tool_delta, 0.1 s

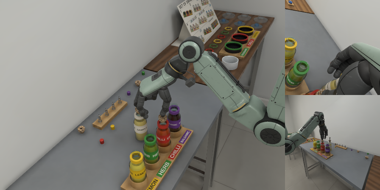R 1 618 737, 0 100 0, -100 0 3, 40, tips 20 26 149, 31 86 150, 8 86 150, -13 48 79. Base. Camera 810, -4 59 81, 100 6 0

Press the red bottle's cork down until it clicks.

R500501505500500500501t500500500i500500500m500500500r500500500 B500500500
